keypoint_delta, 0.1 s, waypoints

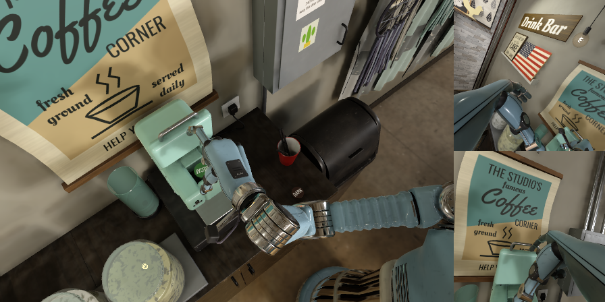R -120 627 307, -55 82 17, -21 -33 92, 72, tips 16 23 127, 16 155 127, 7 69 81, -9 63 71, -20 61 62. L -4 447 -80, -8 37 93, 99 -7 12, 108, tips 16 -23 126, 25 -155 127, 7 -155 127, -11 -156 122, -28 -156 103. Camera 1190, -8 88 46, 100 9 0

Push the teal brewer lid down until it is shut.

R474483532499500505499501495t500500499i500500500m500500499r500500500l500500500 L500500502
